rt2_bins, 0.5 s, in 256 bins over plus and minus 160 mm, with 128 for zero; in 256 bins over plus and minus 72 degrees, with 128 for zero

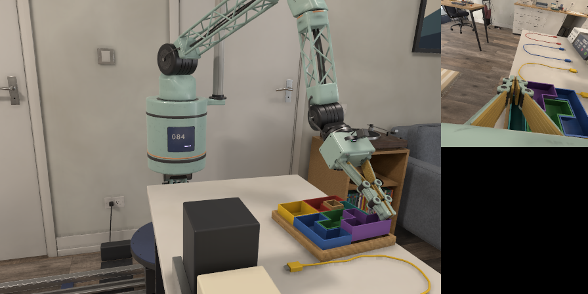R 958 394 82, 81 7 -59, 9 -100 0, 2. Camera 1596 -238 455, -93 27 -26, 27 96 3

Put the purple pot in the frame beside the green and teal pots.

0 129 129 113 128 128 128 255
